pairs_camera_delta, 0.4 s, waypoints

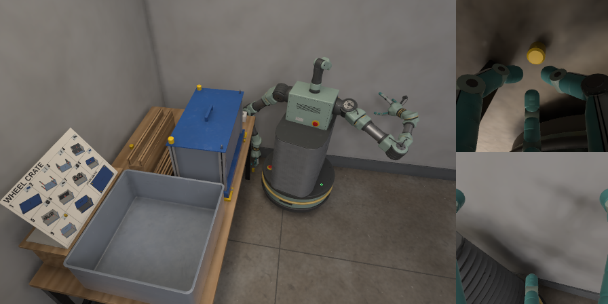R 1048 -334 1975, -30 -54 79, 53 59 61, 142, tips 0 -82 146, 71 41 146, -71 41 146. L 224 102 2537, -7 82 56, 53 -45 72, 24, tips 0 20 146, 17 -10 147, -17 -10 146. Base. Camera 1892, -3 -73 -68

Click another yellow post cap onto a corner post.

R: position x=+0 y=+0 z=+0 rotation rx=+0.8 ry=+0.3 rz=-0.3 thumb thumb_x=+0 thumb_y=-1 thumb_z=+1 index index_x=+0 index_y=+0 index_z=+0 middle middle_x=+0 middle_y=+0 middle_z=+0 | L: position x=+0 y=+0 z=+0 rotation rx=+0.6 ry=-0.7 rz=+0.0 grip=+23 thumb thumb_x=+0 thumb_y=+12 thumb_z=+0 index index_x=+10 index_y=-6 index_z=+0 middle middle_x=-10 middle_y=-6 middle_z=+0 | base forward=+1 left=+0 turn_left=+0.0
